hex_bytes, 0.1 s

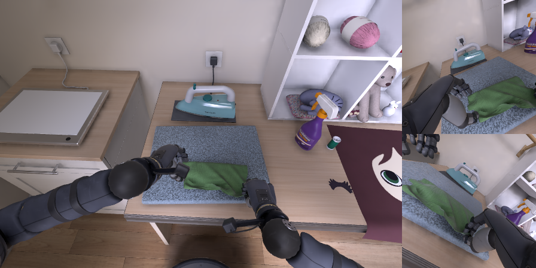R 148 597 243, -2 96 28, 3 -27 96, 0, tips 15 42 123, 23 54 124, 6 54 124, -10 43 56, -22 42 51. L -55 508 290, 35 93 9, -4 11 -99, 45, tips 15 -17 124, 21 -77 125, 4 -77 125, -13 -78 122, -28 -79 110. Base. Head 0 50. Camera 1378, 0 77 64, 100 0 0

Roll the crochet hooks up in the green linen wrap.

7FB7F07FC81A7E57FBFFF8007A681A80083380D80083380D80080080D8067FD823800800800800800800871800800800800800800800800800800800800800800800800800800800800
